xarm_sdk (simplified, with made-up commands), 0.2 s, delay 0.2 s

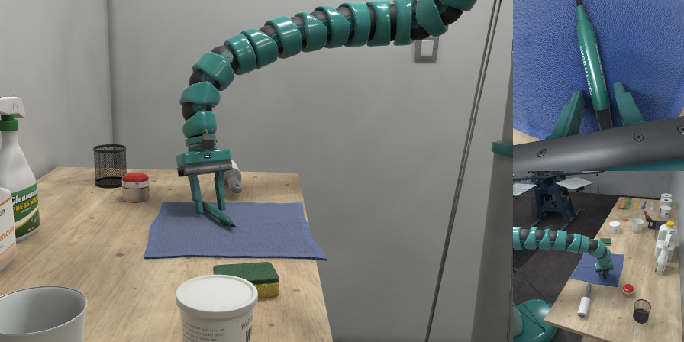R 650 -426 22, 9 33 -94, 97 -26 0, 42. Camera 1383 473 395, -67 -70 -24, -72 69 2
arm.set_servo_cartesian([649.7, -425.8, 22.0, -180.0, -19.8, 74.8])
arm.set_gripper_position(325)

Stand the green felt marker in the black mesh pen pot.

arm.set_servo_cartesian([650.1, -425.6, 22.8, -180.0, -19.9, 74.8])
arm.set_gripper_position(16)
